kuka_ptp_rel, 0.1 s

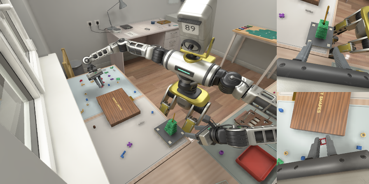R joints 103 82 -119 65 -52 90 -118, 362 -510 95, -5 53 -85, 100 10 0, 18. L joints 61 83 -64 125 -54 69 -69, 303 199 163, -14 -69 -71, -98 20 0, 60. Torso joints 342. Base. Camera 763 273 759, -54 -52 -66, -69 72 0

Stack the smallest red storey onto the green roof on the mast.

R: PTP_REL {A1 0.95, A2 0.60, A3 1.39, A4 5.34, A5 -1.45, A6 1.03, A7 2.00}
R: GRIP(10.4)
L: PTP_REL {A1 -0.49, A2 1.02, A3 -0.06, A4 -0.96, A5 0.79, A6 0.48, A7 -2.03}
